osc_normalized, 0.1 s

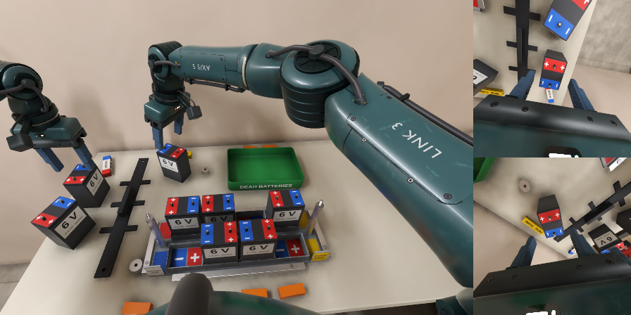R 596 84 146, 12 21 -97, -81 59 2, 67. L 543 309 128, 0 0 -100, 14 99 0, 67. Base. Head -10 42. Camera 111 -15 486, 73 -13 -67, -17 -98 0

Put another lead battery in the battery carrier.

[0.000, 0.000, 0.000, 0.000, 0.000, 0.000, -0.22, 0.000, 0.000, -0.074, 0.000, 0.000, 0.000, -0.22, 0.000, 0.000, 0.000, 0.000, 0.000]
